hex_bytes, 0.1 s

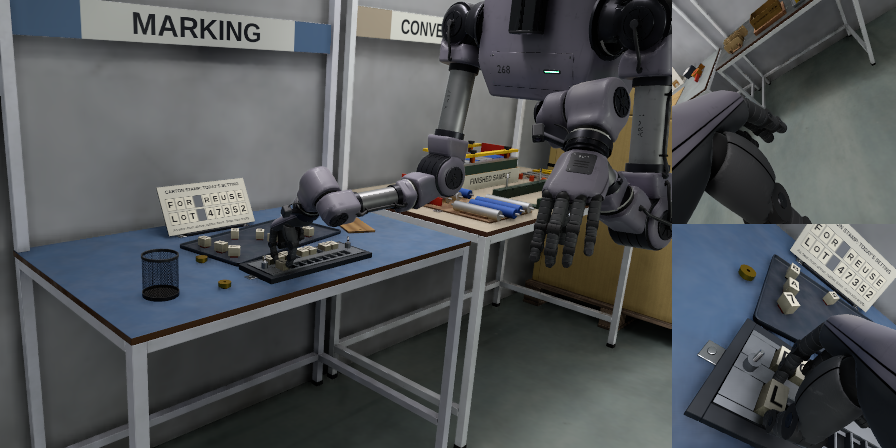R -100 466 1387, 0 100 0, -64 0 77, 13, tips 15 27 124, 22 66 125, 5 45 63, -12 43 56, -28 40 51. L 322 240 838, 0 100 0, 53 1 85, 96, tips 15 12 123, 26 -105 124, 5 -106 125, -16 -106 122, -40 -102 103. Base. Camera 501, 1 26 97, 100 -5 0

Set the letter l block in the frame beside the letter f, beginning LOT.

80B7FE808800800800FFF7F47CE80980082680C800800800800800800800800800800800800800800800000800800800800800800800800800800800800800800800800800800
